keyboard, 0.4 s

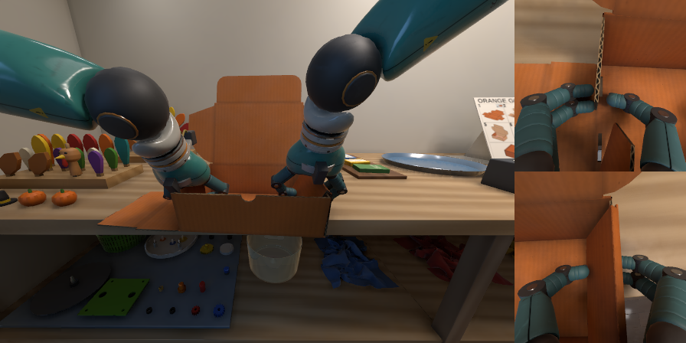R 96 155 331, 3 85 53, 100 1 -6, 31, tips 0 -23 128, 12 25 130, -12 25 130. L -118 168 345, 7 77 63, 100 -2 -9, 15, tips 0 17 129, 12 -16 130, -12 -14 128. Base. Head 0 17. Camera 1079, 0 29 96, 100 0 0

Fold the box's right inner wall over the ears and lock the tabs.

R> d2 r1 x16 thumb 0 4 -2 index 0 -3 -1 middle 0 -1 0 L> z10 middle 0 -3 2
